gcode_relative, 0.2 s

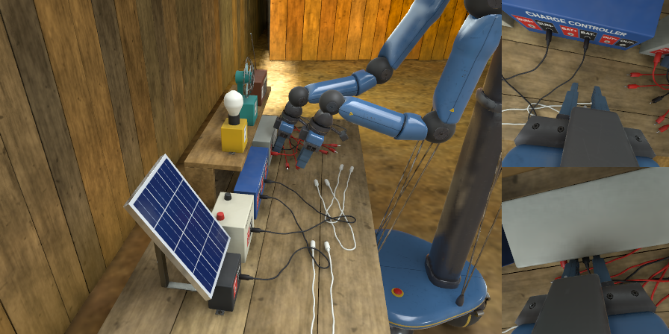R 614 -5 48, 32 0 -95, 0 -100 0, 28. L 511 222 124, 34 0 -94, 0 -100 0, 28. Base. Camera 482 1347 769, 15 -84 -51, -99 -17 -1

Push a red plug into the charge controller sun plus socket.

T1 G91 G1 X-2.0 Y-0.2 Z9.7
T2 G91 G1 X1.5 Y-6.1 Z-1.3 A0.0 B0.0 C2.5 S28.2
